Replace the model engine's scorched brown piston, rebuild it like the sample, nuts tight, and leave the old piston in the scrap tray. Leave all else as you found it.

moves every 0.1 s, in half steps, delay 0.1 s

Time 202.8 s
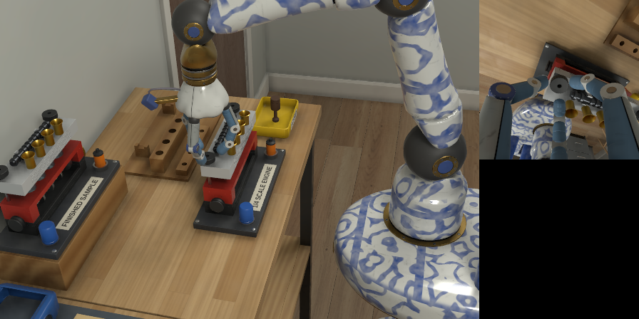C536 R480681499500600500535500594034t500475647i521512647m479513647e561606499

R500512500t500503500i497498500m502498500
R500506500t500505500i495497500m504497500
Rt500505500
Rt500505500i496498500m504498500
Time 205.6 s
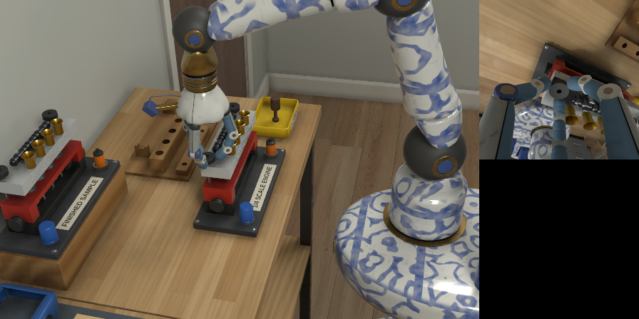C536 R480683499500600501535500594025t500480647i518510647m482510647e560606499

R500500500500516500500t500510495i486492493m513493493
R500500500500528500500t500515492i479488488m519489488
R500498500500534500500t500515493
R500498500500534500500t500516492i478489487m519487488
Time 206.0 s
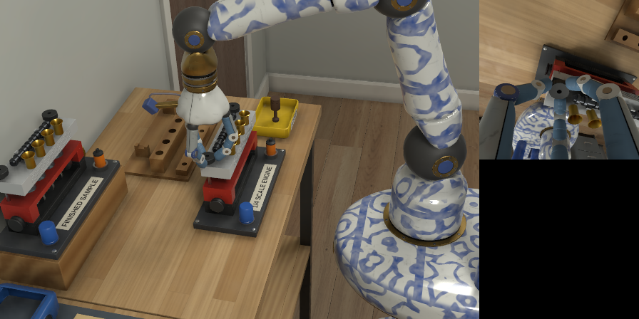C536 R480684499500600501548499588022t500481646i517508646m485511645e560606499

R500498500500534500500t500518491i475489485m520485487
R500498500500534500500t500520489i472488482m522483484
R500498500500536500500t500521488i470487480m523482483
R500498500500536500500i470488481
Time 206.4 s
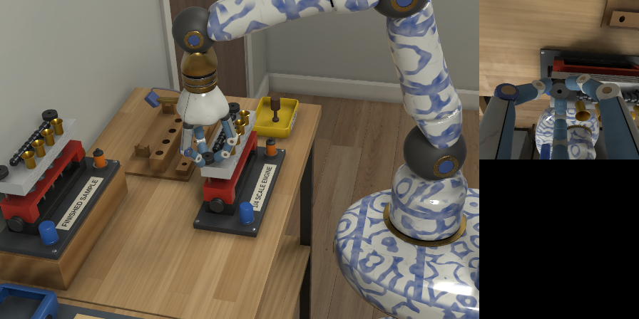C536 R480684499500600501568499573021t500482646i518508646m486511645e560606499

R500498500500536500500
R500498500500532500500
R502498501500520500500
hold
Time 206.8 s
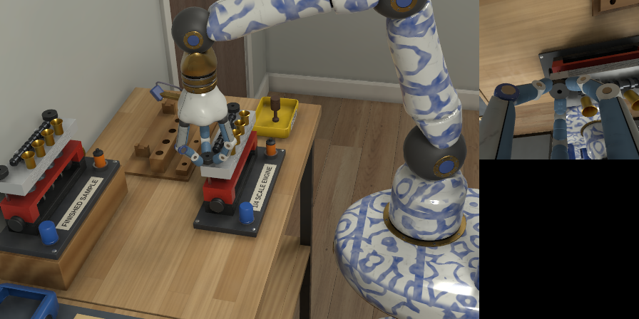C536 R480684499500600501584499555021t500482645i517508646m485511645e560607498

hold
Rt500516493i477490487m518486489
R500498500500494500500t500505498i492496497m506495497
R500498500500464500500t500499500i501500500m499500500
R500498500500432500500i501501500m499501500
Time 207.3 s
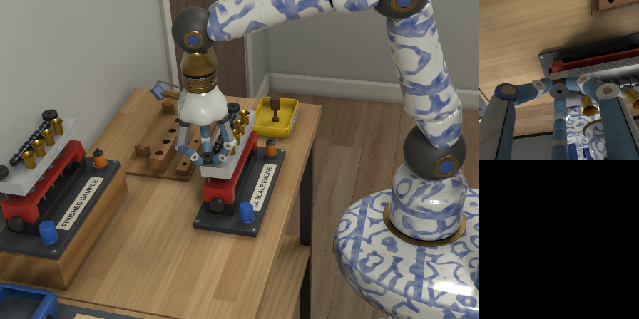C536 R480684499500600501583499555022t500481646i517508646m485511646e560607498

R500498500498418499500t500499499i502500499
R502500501498422499500t500498499i502500499m499502499
R502500501500450500500
Rt500500501i498500501m498500501
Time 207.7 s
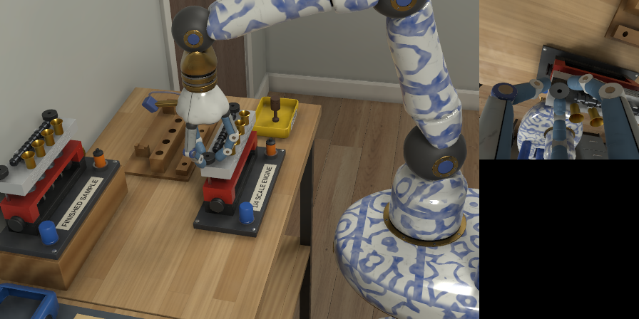C536 R480684499500600500543500590027t500479645i520510646m482512646e560606499

R500500500500496500500t500501501i497500501m497500501
Rt500502501m497500501
Rt500504501i500501500
R500500500500504500500
